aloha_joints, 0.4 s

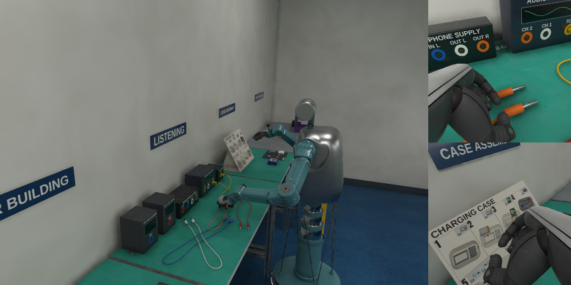R joints 13 48 11 131 25 -75 102, 521 -382 1086, 73 42 -55, 50 -87 0, 7, tips 18 31 106, 18 63 108, 6 44 74. L joints 9 61 -20 98 77 -33 24, 480 336 838, 6 -55 -83, -99 -11 0, 8, tips 17 -31 106, 18 -64 108, 6 -43 74. Torso joints 314. Base. Camera -97 1973 1710, 36 -89 -26, -93 -38 1
[0.165, 1.065, -0.353, 1.707, 1.339, -0.571, 0.412, 0.08, 0.017, -0.031, 0.106, 0.018, -0.064, 0.108, 0.006, -0.043, 0.074, 0.218, 0.845, 0.185, 2.285, 0.445, -1.304, 1.782, 0.08, 0.018, 0.031, 0.106, 0.018, 0.063, 0.108, 0.006, 0.044, 0.074, 0.314, 0.000, 0.000, 0.000]

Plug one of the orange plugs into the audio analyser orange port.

[0.179, 1.010, -0.389, 1.680, 1.264, -0.555, 0.430, 0.05, 0.017, -0.034, 0.106, 0.018, -0.061, 0.108, 0.006, -0.044, 0.074, 0.218, 0.845, 0.186, 2.284, 0.446, -1.303, 1.781, 0.08, 0.018, 0.031, 0.107, 0.018, 0.063, 0.108, 0.005, 0.044, 0.074, 0.314, 0.000, 0.000, 0.000]
